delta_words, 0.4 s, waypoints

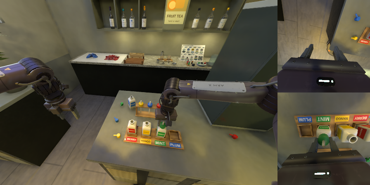R 148 513 323, 0 100 0, -100 0 7, 36. L -378 425 314, 0 100 0, 100 0 1, 72. Base. Camera 646, 0 63 78, 100 0 0

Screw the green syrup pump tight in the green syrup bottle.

R near 1 cw 1 open 14 L right 0 B500500500
